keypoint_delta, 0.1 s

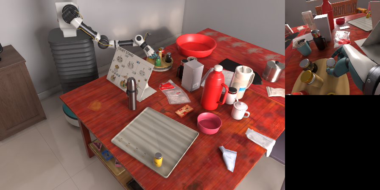R 133 991 1721, 67 72 18, 26 0 -97, 28, tips 15 17 125, 16 76 126, 7 44 65, -10 43 57, -22 41 51. Base. Camera 1124, 0 64 77, 100 0 0

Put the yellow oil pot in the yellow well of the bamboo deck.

R492488497496501504499502495t500497500i500503500m500500506r500500503l500499504 B500500500
